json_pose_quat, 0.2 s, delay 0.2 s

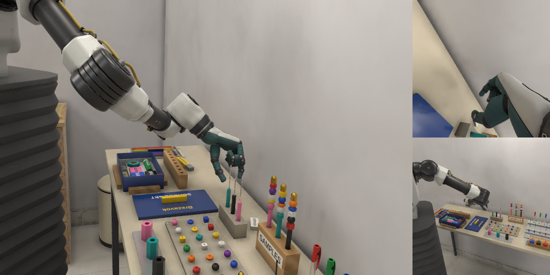R 260 -621 87, -29 -41 -86, 76 -65 5, 21, tips 15 22 125, 15 72 125, 6 43 74, -10 40 66, -22 39 60. Base. Camera -666 -972 494, 87 41 -29, 44 -90 5
{"arm": {"position": [0.260, -0.621, 0.087], "rotation": [0.131, 0.879, 0.399, -0.225], "gripper": 0.021, "thumb": [0.015, 0.022, 0.125], "index": [0.015, 0.072, 0.125], "middle": [0.006, 0.043, 0.074], "ring": [-0.010, 0.040, 0.066], "little": [-0.022, 0.039, 0.060]}, "base": [0.000, 0.000, 0.000]}

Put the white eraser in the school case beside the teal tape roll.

{"arm": {"position": [0.201, -0.705, 0.056], "rotation": [0.075, 0.938, 0.210, -0.266], "index": [0.015, 0.071, 0.125], "ring": [-0.010, 0.040, 0.067], "little": [-0.021, 0.039, 0.060]}}
